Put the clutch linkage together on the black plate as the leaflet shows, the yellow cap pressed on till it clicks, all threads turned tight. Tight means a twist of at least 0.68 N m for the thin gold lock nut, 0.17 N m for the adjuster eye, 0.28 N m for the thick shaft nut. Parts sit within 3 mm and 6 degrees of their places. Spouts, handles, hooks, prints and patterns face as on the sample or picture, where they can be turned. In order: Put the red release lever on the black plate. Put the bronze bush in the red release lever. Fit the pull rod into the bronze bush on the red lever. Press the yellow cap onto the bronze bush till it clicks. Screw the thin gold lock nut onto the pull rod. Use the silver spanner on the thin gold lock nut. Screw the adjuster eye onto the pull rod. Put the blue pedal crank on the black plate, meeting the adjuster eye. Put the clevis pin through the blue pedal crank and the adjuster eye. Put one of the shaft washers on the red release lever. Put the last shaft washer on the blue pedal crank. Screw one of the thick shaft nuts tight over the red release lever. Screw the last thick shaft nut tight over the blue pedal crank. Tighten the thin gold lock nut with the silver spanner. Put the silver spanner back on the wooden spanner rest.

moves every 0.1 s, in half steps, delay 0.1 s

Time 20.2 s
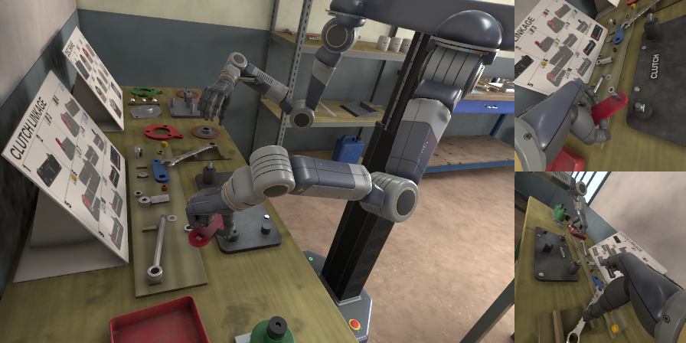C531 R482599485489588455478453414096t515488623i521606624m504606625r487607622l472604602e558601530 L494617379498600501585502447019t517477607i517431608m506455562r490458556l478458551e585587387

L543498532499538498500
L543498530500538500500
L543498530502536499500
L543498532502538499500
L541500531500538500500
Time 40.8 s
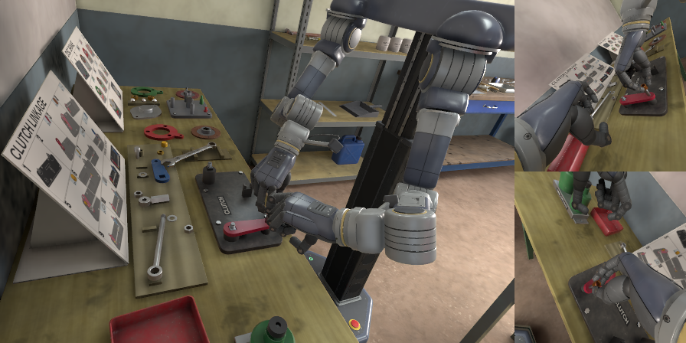C531 R525615399503600499443501418007t516536625i524558625m506557625r490543556l478542551e539590496 L526601365461588527573547450028t516483607i516424607m506457574r490460566l479461560e604595393

hold
R502502504
hold
hold
R502504504
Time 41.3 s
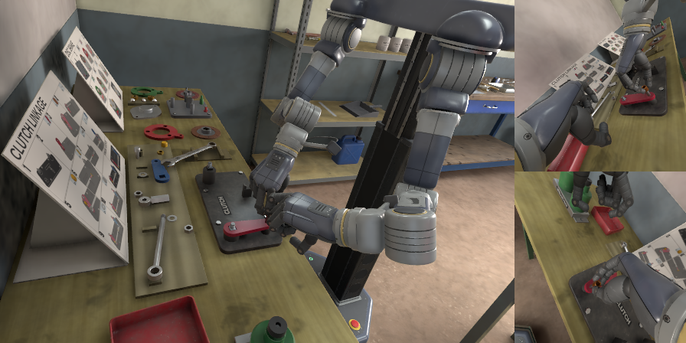C531 R525615399503600499443501418007t516536625i524558625m506557625r490543556l478542551e540590496 L526601365461588527573547450028t516483607i516424607m506457574r490460566l479461560e604595393

R501510502
R501514502
R503516501
R502514504
R502512504
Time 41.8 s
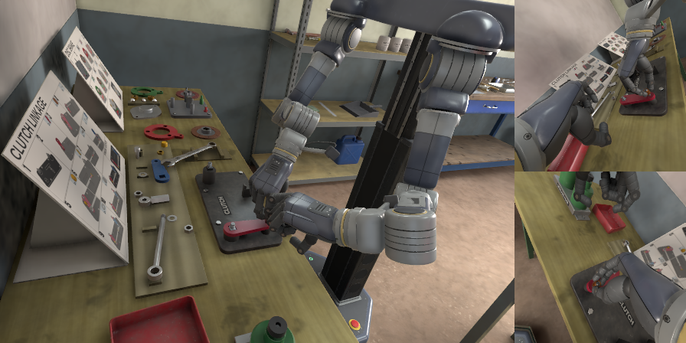C531 R525619399503600499443501418007t516536625i524558625m506557625r490543556l478542551e540591497 L526601365461588527573547450028t516483607i516424607m506457574r490460566l479461560e604595393

hold
hold
hold
Rt501506498i499496498m500498499
Rt500499500i500499500m500499500
Rt500498500i500501500m500502500
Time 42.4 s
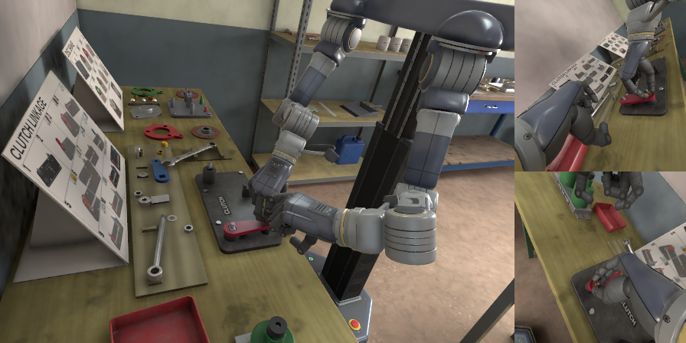C531 R525620399503600499443501418007t515536625i524558625m506557625r490543556l478542551e541591497 L526601365461588527573547450028t516483607i516424607m506457574r490460566l479461560e604595393

Rt500497500i500503500m500503500
Rt500497500i500504500m500504500
Rt500493500i500508500m500508500r500499502l500499501
Ri500506500r500497504l501497503
Rm500504500r500499505l500499504
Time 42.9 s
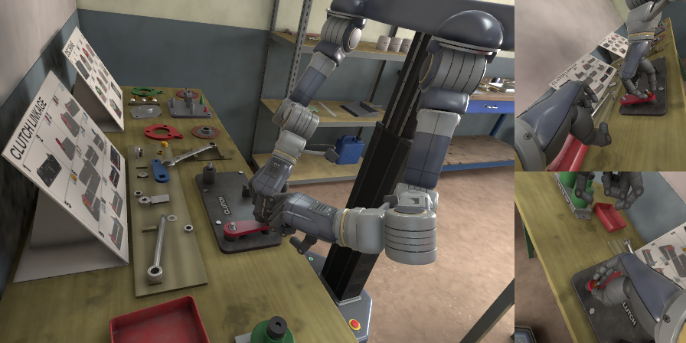C531 R525620399503600499443501418020t515530625i524565626m506564625r490543557l478541551e541591497 L526601365461588527573547450028t516483607i516424607m506457574r490460566l479461560e604595393

Ri499500500r500499503l500499503
Rr500501504l501499506
hold
Rr500501503
Rr500500502
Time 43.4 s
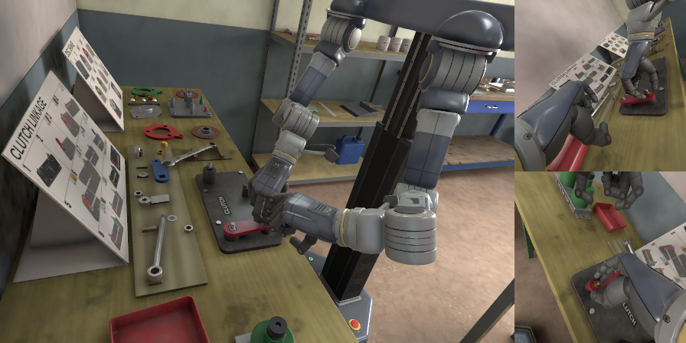C531 R525620399503600499443501418024t515527625i523566626m506566625r490542563l479539559e541591497 L526601365461588527573547450028t516483607i516424607m506457574r490460566l479461560e604595393

hold
Rr500499501
Rr500499501 Li500499503m500500501
Lt502504508i500493511m500499512
Rr500499501 Lt502514515i502482516m499491531
Lt499524516i505475514m499462547
Lt499524509i507480506m500440538
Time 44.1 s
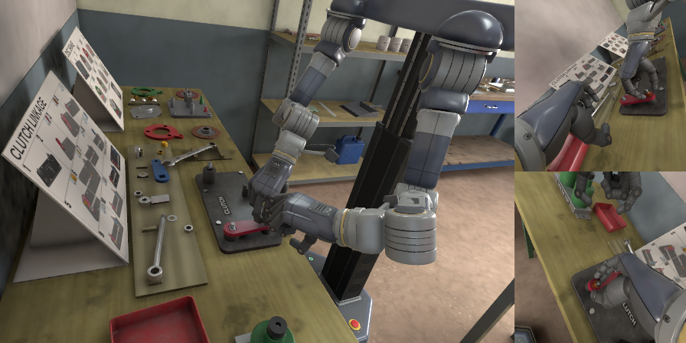C531 R525620399503600499443501418024t515527625i523566626m506566625r490540566l479539559e541591497 L526601365461588527573547450044t518491618i517410622m505454596r490460566l479461560e604595393

Lm501453520
Lt499507498i503497499m501471502
Li502496499m501488499
hold
hold
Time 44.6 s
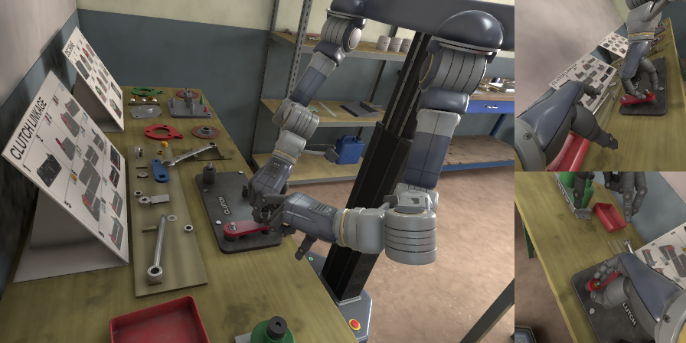C531 R525620399503600499443501418024t515527625i523566626m506566625r490540566l479539559e541591497 L526601365461588527573547450096t515512623i523396625m506396625r490460566l479461560e604595393

hold
R501492502 L495500504499498498500t500486501i500508501m500510500
R501484502 L487504505498494496500t500482501i500512501m500513500
R500472506 L473508509500490494500t500483501i500514500m500513500
R496464512498498501500 L461510511499488492500t500486500i500511500m500513500
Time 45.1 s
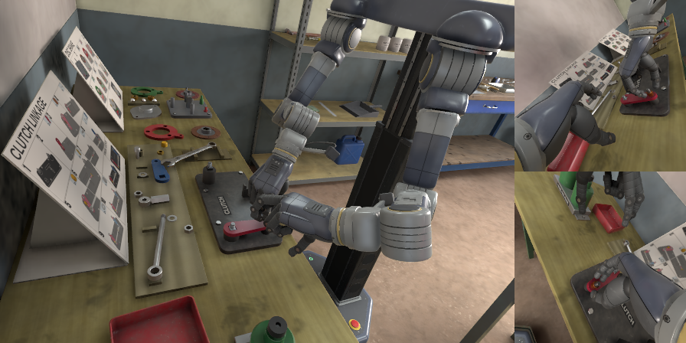C531 R525617400503600499443501418024t515527625i523566626m506566625r490540566l479539559e540591497 L523602365463590525576545453076t515496624i524406625m506405625r490460566l479461560e603595393

R486462529494498502500e491504519 L454512515498484490500t500486500i500512500m500512500
R477466548493496505500 L450514514497482488500t500487500i500513500m500512500
R470476569492492506500 L448514515497480488500t500489500i500512500m500512500
R463482584487490505500 L448512515497480488500t500491500i500512500m500512500
R457486591487490505500 L446512516496480491500t500492500i500512500m500512500
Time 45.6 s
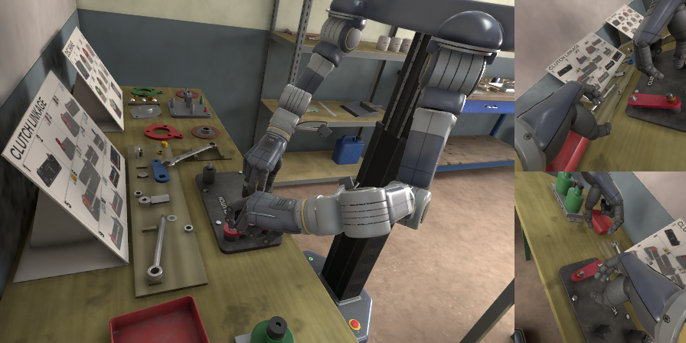C531 R518609414499600491448492415024t515527625i523566626m506566625r490540566l479539559e543596510 L509606368470594518588535466040t515479624i524424625m506424625r490460566l479461560e599596394

R456488594488490507500 L447512513496480491500t500496500i500508500
R457488591488490507500 L447514513497480488500t500497499i500502499m500502499r500500499l500500499
R457488591488490507500 L447516513497482488500t499500500i500503500m500502500r499500500l501500500
R455490592488490507500 L447514513496482491500t500498500m500503500
R455490592486490508500 L447514513496480491500
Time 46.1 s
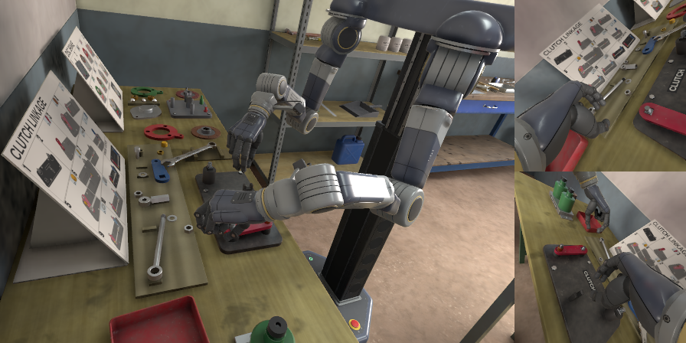C531 R506606435495598480456479412024t515527625i523566626m506566625r490540566l479539559e557601522 L496610370477597511595525480028t515474624i524432625m506431625r490460566l479461559e594594394

R458488593486488508500 L447514513495480489500t500497500m500501500
R458488593489488509500 L447514513495480489500t501489498i499505499m500504499r500500498l500499498e467482488
R455490592489490509500 L447514513495480489500t500499500i500501500m500501500r501500500l500499500
R455490592488490507500 L449514512498480490500t501492498i499505499m500505499r501500498l500500499
R457490591487488505500 L449516512498482490500t499505502i500498501m500499501r500500501l500500501
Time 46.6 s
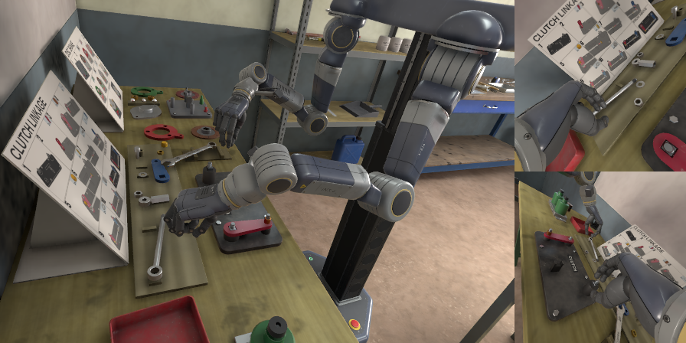C531 R492603462490593465468464413024t515527625i523566626m506566625r490540566l479539559e567602525 L480615373487599505599513500017t516468623i523437625m506436624r490460565l479460559e583589391

R457490589488488507500 L449516512495482489500t499504501
R461490583490490506500 L453518511494482492500l500500501
R467490572492492506500 L459520510495482493500t500502500
R477492550493494503500 L471518508496486495500
R487494531496496502500 L481512506497490497500
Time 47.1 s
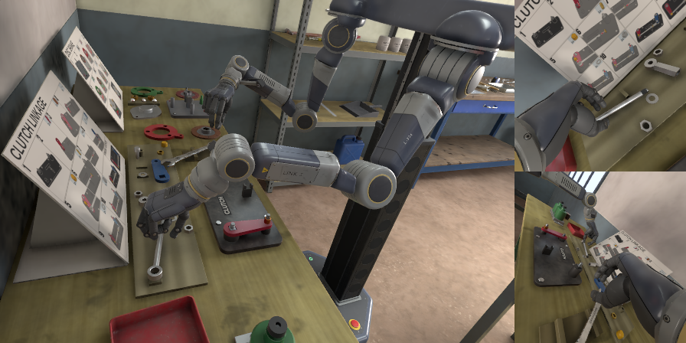C531 R482600482489588455477453415024t515527625i523566626m506566625r490540566l479539559e559601528 L467621376495600500599505515022t515472624i523435626m506435625r490460566l478461560e572583392

R495498515498498501500
hold
L504498498500500500500
R502498499
L500500500
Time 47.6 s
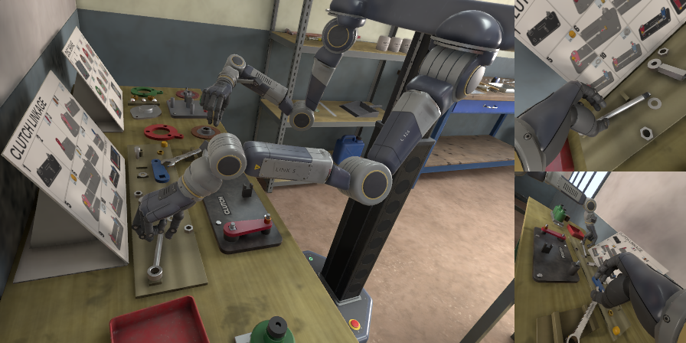C531 R481600484489588454478452415024t515527625i523566626m506566625r490540566l479539559e557601528 L466622376496600499598504518022t515472624i523435626m506435625r490460566l478461560e570582393

L500508500500502500500
L502516499
L503522497500502500500
L503526497500502500500
L502522499
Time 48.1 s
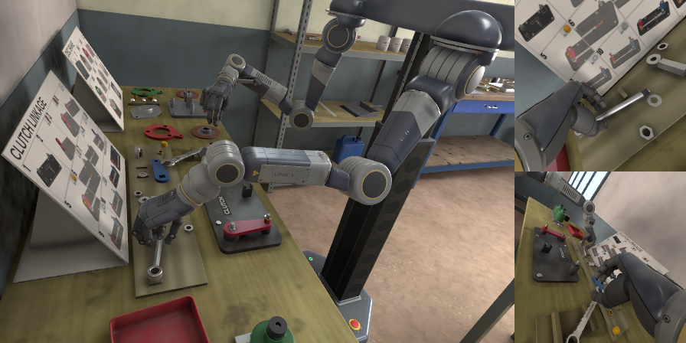C531 R481600484489588454478452415024t515527625i523566626m506566625r490540566l479539559e557601528 L466626375497600499599503516022t515472624i523435626m506435625r490460566l478461560e570583393

L503516501
hold
hold
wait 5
Lt500495500i500506500m500505500
hold
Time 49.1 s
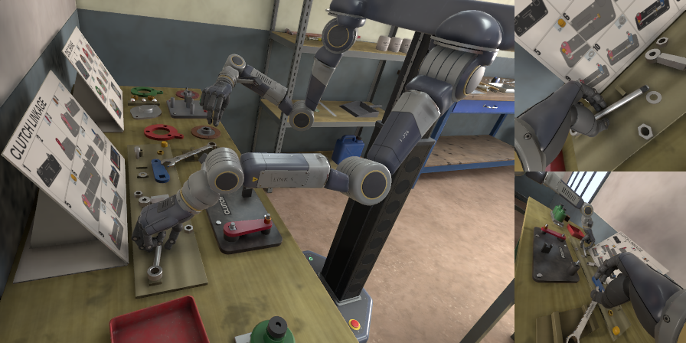C531 R481600484489588454478452415024t515527625i523566626m506566625r490540566l479539559e557601528 L466629375496600499599504516020t515471624i523436626m506435625r490460566l478461560e570583393

Li500507499m500505500
Lt500496500i500507499m500505500
Lt500496500i500506500m500505500
Lt500501500i500501500m500505500
hold
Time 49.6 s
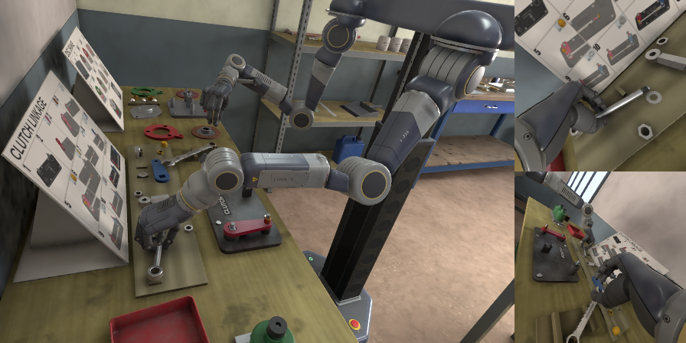C531 R481600484489588454478452415024t515527625i523566626m506566625r490540566l479539559e557601528 L466629375496600499599504516009t515467625i524443626m506443626r490460566l478461560e570583393

L504500498t500494498i499503498m500502498
Lt501488497i499506498m500503498r500499498l501500498
Lt501485496i499507498m500504498r500500497
Lt501487496l501500497
Lm499505498r500500497
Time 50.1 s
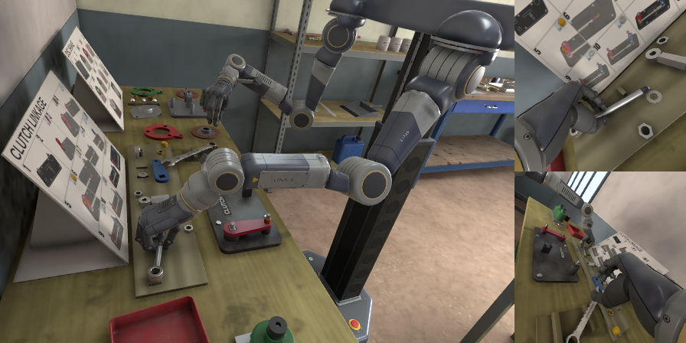C531 R481600484489588454478452415024t515527625i523566626m506566625r490540566l479539559e557601528 L466629375497600499599504516007t515466624i524444626m507443625r490460564l479461558e571583393

Lr500500497l501500497
hold
Lr500500497l500500498
Ll500500498
hold
Lr500499497l500499498
hold
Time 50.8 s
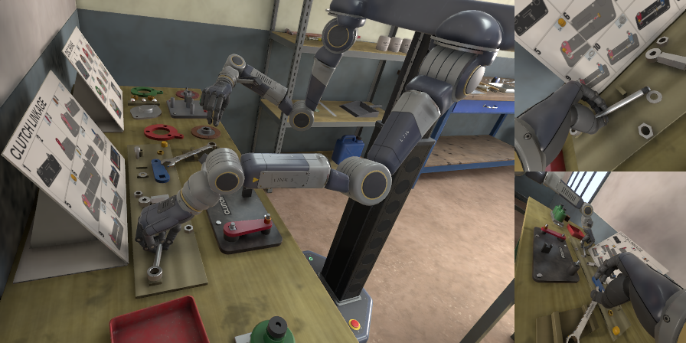C531 R481600484489588454478452415024t515527625i523566626m506566625r490540566l479539559e557601528 L466629375496600499599504516007t515465624i524444626m506443625r490460559l479460553e570583393

L503496501
L503494501r500499499l500499499
L503488501
L503482501
L505470502i498507498r499499499l500499499
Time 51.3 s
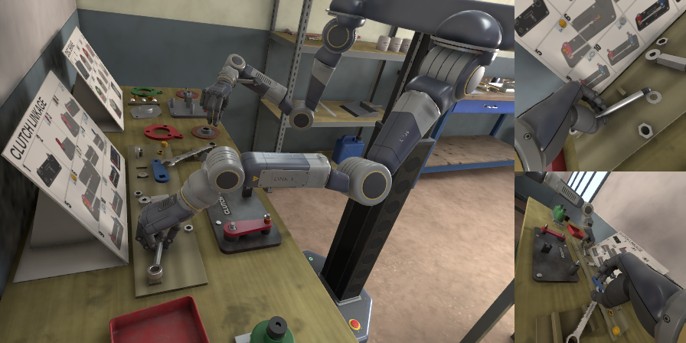C531 R481600484489588454478453415024t515527625i523566626m506566625r490540566l479539559e557601528 L466627375497600499599504516007t515465624i524444626m506443626r490459557l478459551e571583393

L509456507503498501500
L515444511503496501500
L522438517503494501500
L531442524504494500500
L541454531504494500500
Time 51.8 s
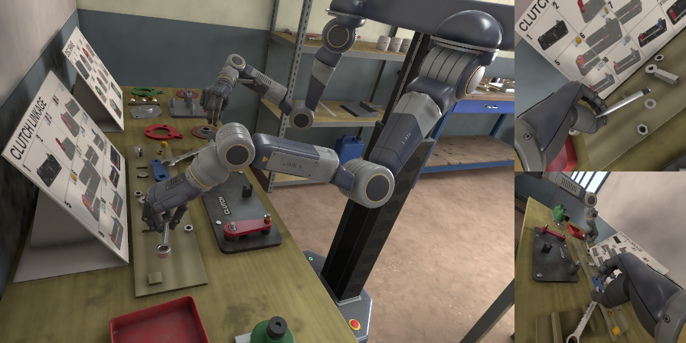C531 R481600484489588454478452415024t515527625i523566626m506566625r490540566l479539559e557601528 L471613379495600502598504520007t515465624i523444626m506443626r489458556l478458551e573585393

L552472537504494500500
L560488547505494502500
L564496551505494502500
L564498551504494500500e547530524
L564498550504496500500
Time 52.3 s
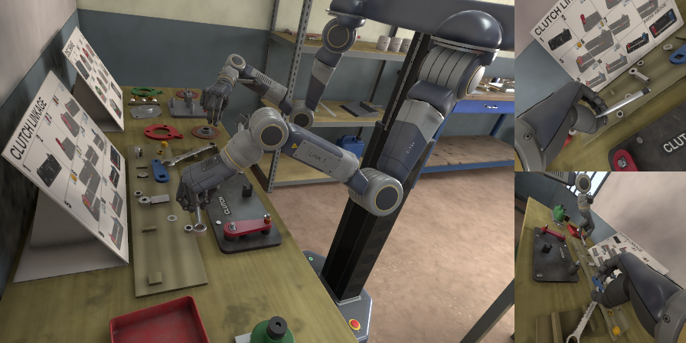C531 R481600484489588454478452415024t515527625i523566626m506566625r490540566l479539559e557601528 L487609392493600505596505526007t515465624i523444626m506443626r489458556l478458551e585594400

L566500551504496500500
L566500551504494500500
L564498551506494500500t502489497i499508497r500499500
L564500551506494500500
L566500551504494500500
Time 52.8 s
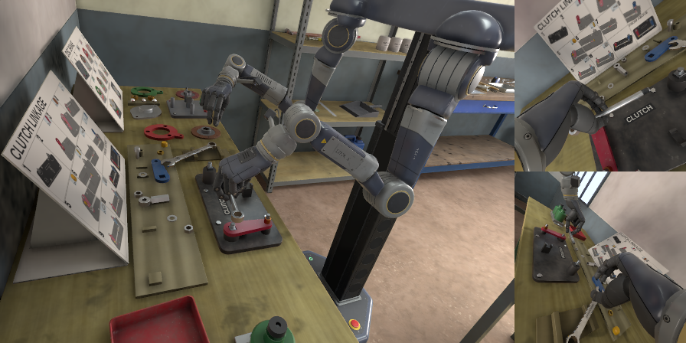C531 R481600484489588454478452415024t515527625i523566626m506566625r490540566l479539559e557601528 L502609404492599509595505531007t515466624i523444626m506443626r490458556l478458551e597600409

L564502550504494500500
L558504546504496500500
L547506535502496499500
L533506523502498499500
L519504514
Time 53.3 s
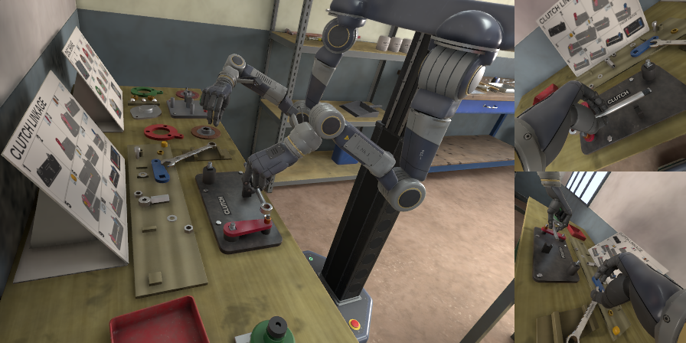C531 R481600484489588454478452415024t515527625i523566626m506566625r490540566l479539559e557601528 L518611417491599512593504536007t515466624i524445626m506444625r490457556l478458551e613603423

hold
L503498501
hold
hold
L502500499503498501500
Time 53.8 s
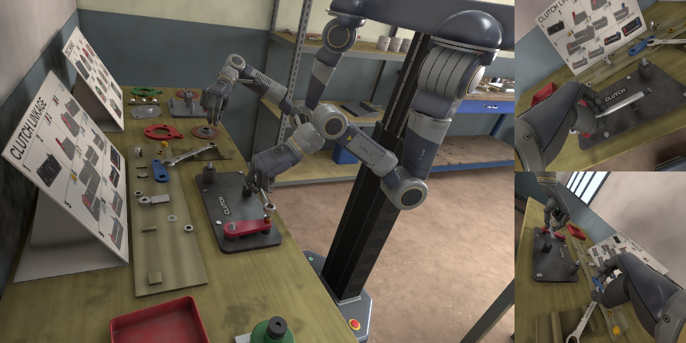C531 R481600484489588454478452415024t515527625i523566626m506566625r490540566l479539559e557601528 L518611417491599513593504535007t515466624i524445626m506444625r490457556l478458551e614602424

L501504497504496500500
L501510497504496500500
L502514499505496502500
L502514499
L502514499
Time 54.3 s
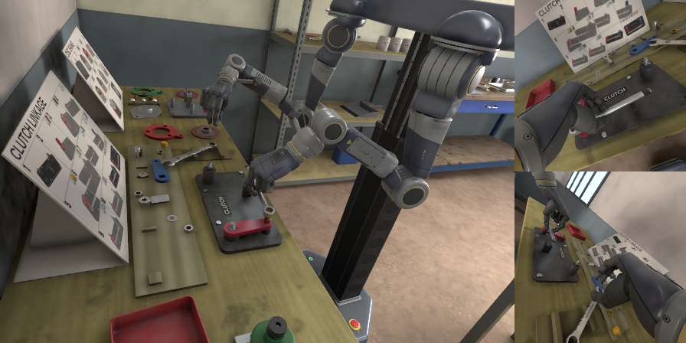C531 R481600484489588454478452415024t515527625i523566626m506566625r490540566l479539559e557601528 L518614417490598516592503539007t515466624i524445626m506444625r490457556l478458551e616602425

L502510499
L503504501
L501500502
L500500500
L501500497
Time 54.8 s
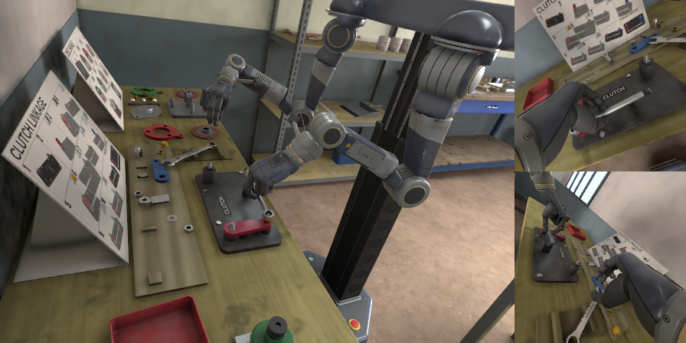C531 R481600484489588454478452415024t515527625i523566626m506566625r490540566l479539559e557601528 L518616417490598516592503539007t515466624i524445626m506444625r490457556l478458551e617602426

L504500498
L506500500
L504500500
L503500503
L502500504
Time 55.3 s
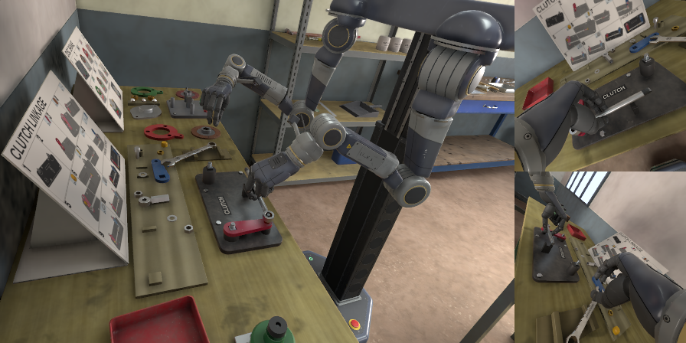C531 R481600484489588454478452415024t515527625i523566626m506566625r490540566l479539559e557601528 L518617417490598516592503539007t515466624i524445626m506444625r490457556l478458551e617602427

L499500503
L498500501
L499500498
L503500497
L506500498
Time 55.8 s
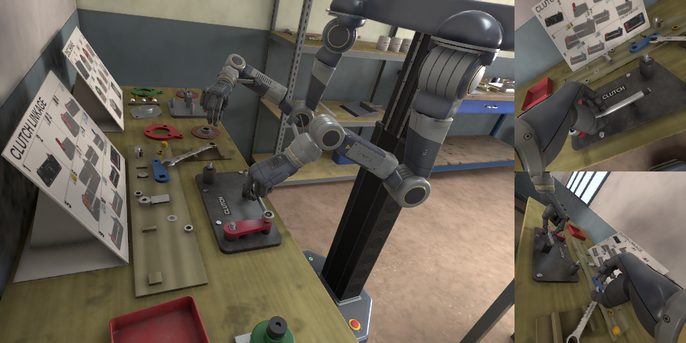C531 R481600484489588454478453415024t515527625i523566626m506566625r490540566l479539559e557601528 L518617417490598516592503539007t515466624i524445626m506444625r490457556l478458551e617602426

L506500500
L504500500
L503500503
L501500502
L500500500
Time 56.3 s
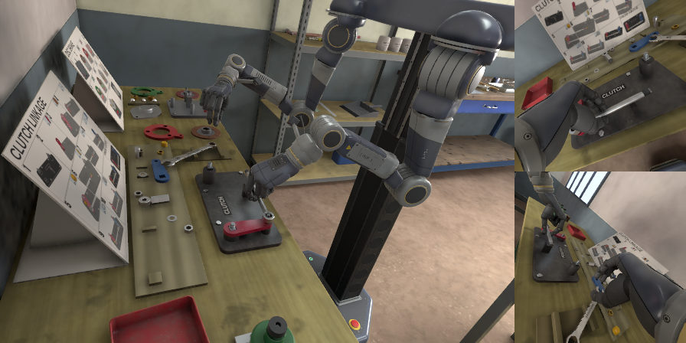C531 R481600484489588454478452415024t515527625i523566626m506566625r490540566l479539559e557601528 L518618417490598516592503539007t515466624i523445626m506444625r490457556l478458551e618602427

hold
hold
L502494499
L502488499503500501500
L504480500506500504500
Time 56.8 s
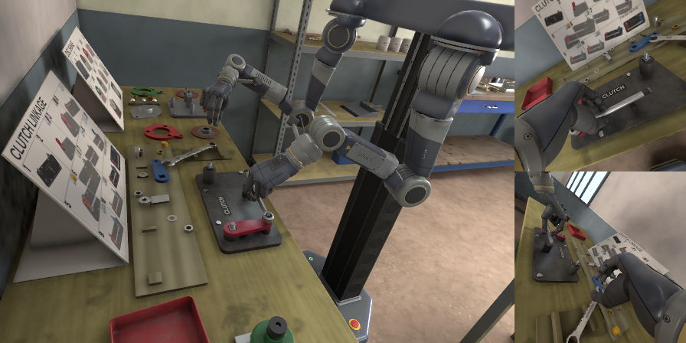C531 R481600484489588454478452415024t515527625i523566626m506566625r490540566l479539559e557601528 L518617417490598517592503539007t515466624i523445626m506444625r490457556l478458551e617602427

L504476500508502503500
L504478500507502501500
L502484499505500502500
L503492501
hold
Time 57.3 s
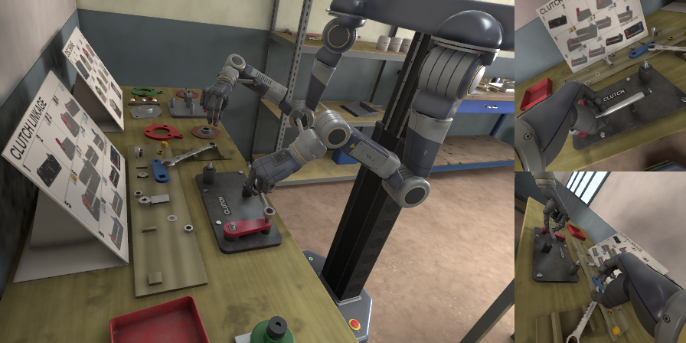C531 R481600484489588454478453415024t515527625i523566626m506566625r490540566l479539559e557601528 L518613417488597522592503538007t514466624i523445626m506444625r490457556l478458551e616602426

L501496502
hold
hold
hold
L503498501
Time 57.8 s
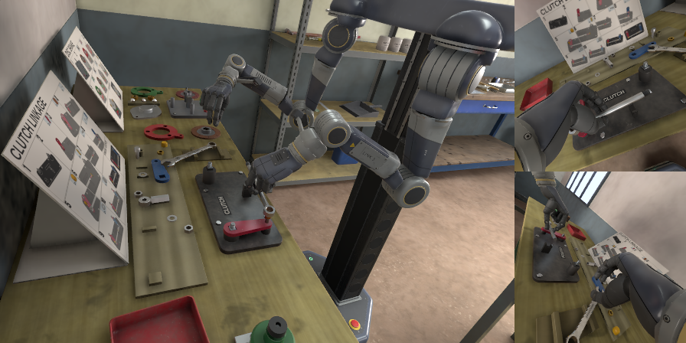C531 R481600484489588454478452415024t515527625i523566626m506566625r490540566l479539559e557601528 L518613417488597522592503538007t514466624i523445626m506444625r490457556l478458551e616602426

hold
Li498508496m500503498
hold
hold
hold
hold
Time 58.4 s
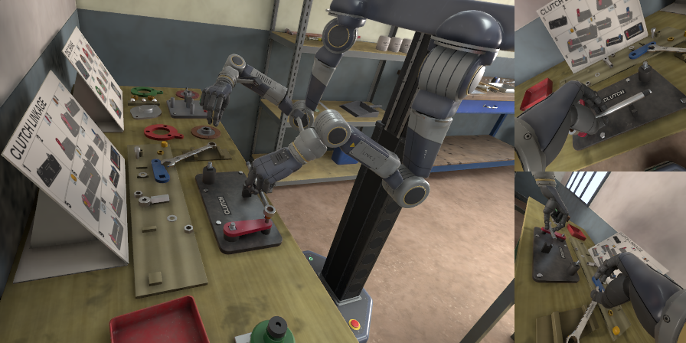C531 R481600484489588454478452415024t515527625i523566626m506566625r490540566l479539559e557601528 L518613417488597522592503538007t514466624i523445625m506444625r490457556l478458551e616602426

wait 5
L502500499497498499500
L500502500
L501506502497498499500
L501510502497498499500
L503512501
